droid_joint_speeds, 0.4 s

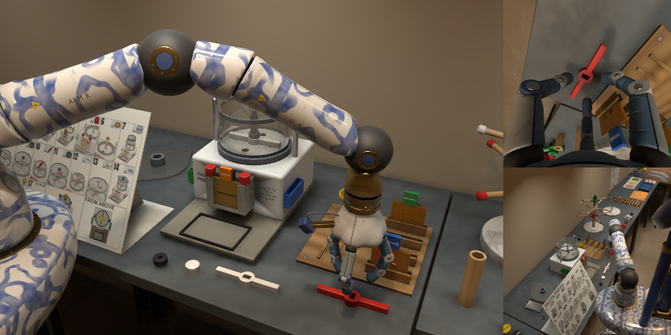R joints 66 66 -22 57 23 61 -74, 207 -596 59, 1 1 -100, 97 -23 0, 48, tips 0 -32 147, 27 16 147, -27 16 147. Torso joints 572. Base. Camera -490 -583 654, 85 21 -48, 23 -97 -2

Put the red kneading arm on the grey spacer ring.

[0.03, 0.13, 0.03, -0.06, 0.01, -0.07, -0.02, 0.67, 0.000, 0.003, -0.001, -0.005, -0.002, 0.000, 0.000, 0.000, 0.000, 0.000, 0.000, 0.000, 0.000]
